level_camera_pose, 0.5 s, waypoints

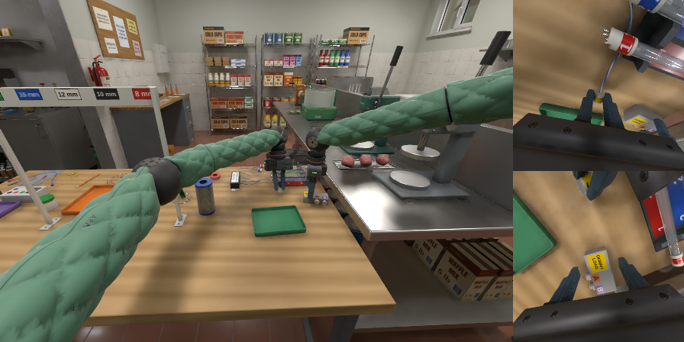R 213 434 696, -2 100 1, 23 -1 97, 70. L 95 448 741, 6 93 -36, 99 0 15, 18. Camera 485, 0 45 89, 100 0 0
R553608424498600501523499597070 L524612435506593464599500515018

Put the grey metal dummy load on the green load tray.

R553617424500600500519500598070 L524612435506593464599500515000
